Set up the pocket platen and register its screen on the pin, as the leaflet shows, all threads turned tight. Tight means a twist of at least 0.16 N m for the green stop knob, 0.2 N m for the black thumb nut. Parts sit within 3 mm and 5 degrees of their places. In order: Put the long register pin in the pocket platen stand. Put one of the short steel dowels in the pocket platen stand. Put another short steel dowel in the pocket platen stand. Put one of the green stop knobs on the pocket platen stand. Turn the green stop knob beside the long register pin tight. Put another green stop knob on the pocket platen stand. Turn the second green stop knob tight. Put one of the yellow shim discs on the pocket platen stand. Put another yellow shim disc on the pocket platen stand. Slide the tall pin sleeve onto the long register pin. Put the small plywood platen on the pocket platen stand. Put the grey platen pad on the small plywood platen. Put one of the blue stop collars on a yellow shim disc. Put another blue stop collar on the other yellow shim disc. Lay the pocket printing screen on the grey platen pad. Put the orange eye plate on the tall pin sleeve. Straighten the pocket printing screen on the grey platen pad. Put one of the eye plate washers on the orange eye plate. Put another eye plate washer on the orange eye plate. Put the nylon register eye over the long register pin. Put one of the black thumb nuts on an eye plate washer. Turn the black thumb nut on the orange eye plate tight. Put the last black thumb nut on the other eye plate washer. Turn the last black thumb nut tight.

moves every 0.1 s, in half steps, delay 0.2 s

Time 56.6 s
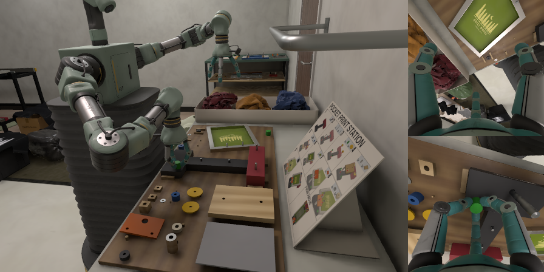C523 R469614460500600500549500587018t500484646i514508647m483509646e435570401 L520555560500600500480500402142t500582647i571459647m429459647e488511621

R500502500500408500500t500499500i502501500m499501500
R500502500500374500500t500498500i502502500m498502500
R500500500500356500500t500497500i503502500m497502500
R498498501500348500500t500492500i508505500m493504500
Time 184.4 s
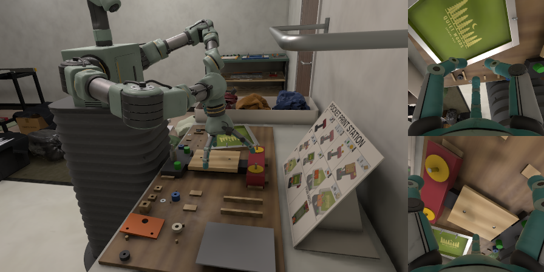C523 R513602445513599497403513521142t500403637i584548637m416548638e457539392 L509595537500600500514500401038t500527647i524486646m476486646e499504599

R504510343
R503514346500500506500
R503518346500500506500
R503522346501500508500
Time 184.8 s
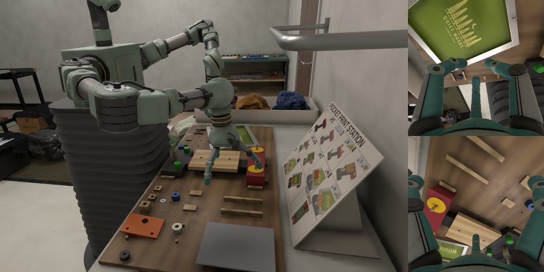C523 R514603420509600498403509521142t500403637i584548637m416548638e447538384 L509595537500600500514500401038t500527647i524486646m476486646e499504599

R505524345501500508500
R504526347
R504528354500500506500
R503528363500500506500
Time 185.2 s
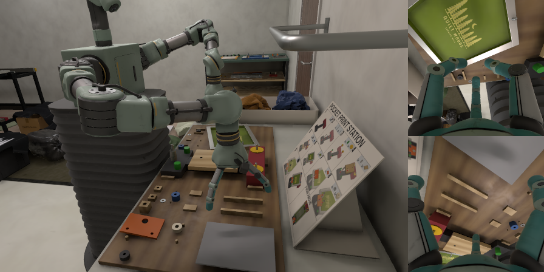C523 R515607396504600499402504521142t500403637i584548637m416548638e444538382 L508595537500600500514500401038t500527647i524486646m476486646e499504599

R502526382
R500520406499500504500
R500514436
R500508460
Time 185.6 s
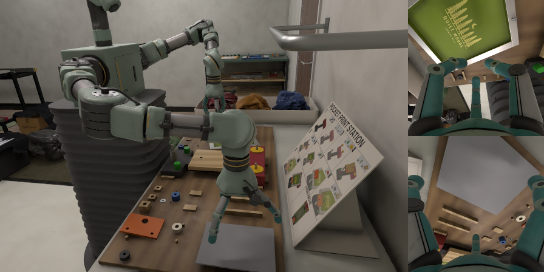C523 R515612375501600500402500521142t500403637i584548637m416548638e446540383 L509595537500600500514500401038t500527647i524486646m476486646e499504599

R499502481
hold
hold
hold
